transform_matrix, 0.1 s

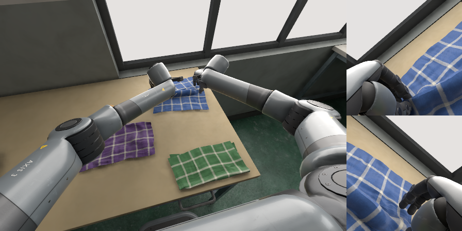R 706 -305 788, 0 0 -100, 100 0 0, 47, tips 17 15 123, 26 79 125, 6 79 125, -15 79 121. L 708 -96 795, 1 1 -100, -100 -2 -1, 0, tips 18 -46 120, 25 -59 125, 6 -57 124, -13 -53 121. Base. Head -14 52. Camera 124 -19 1352, 60 -15 -79, -24 -97 0
right matrix: 0.003 1.000 -0.004 0.706 1.000 -0.003 -0.003 -0.305 -0.003 -0.004 -1.000 0.788; gripper: 0.047; thumb: 0.017 0.015 0.123; index: 0.026 0.079 0.125; middle: 0.006 0.079 0.125; ring: -0.015 0.079 0.121
left matrix: 0.021 -1.000 0.009 0.708 -1.000 -0.020 0.011 -0.096 -0.011 -0.009 -1.000 0.795; gripper: 0.000; thumb: 0.018 -0.046 0.120; index: 0.025 -0.059 0.125; middle: 0.006 -0.057 0.124; ring: -0.013 -0.053 0.121
base: 0.000 0.000 0.000
head: -0.246 0.907

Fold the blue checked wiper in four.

right matrix: 0.002 1.000 -0.003 0.706 1.000 -0.002 -0.003 -0.304 -0.003 -0.003 -1.000 0.782; gripper: 0.054; thumb: 0.017 0.012 0.124; index: 0.027 0.082 0.125; middle: 0.006 0.082 0.124; ring: -0.016 0.082 0.121
left matrix: 0.029 -1.000 0.006 0.709 -1.000 -0.029 0.003 -0.095 -0.003 -0.006 -1.000 0.793; thumb: 0.020 -0.063 0.112; index: 0.024 -0.042 0.118; middle: 0.006 -0.052 0.121
head: -0.245 0.906
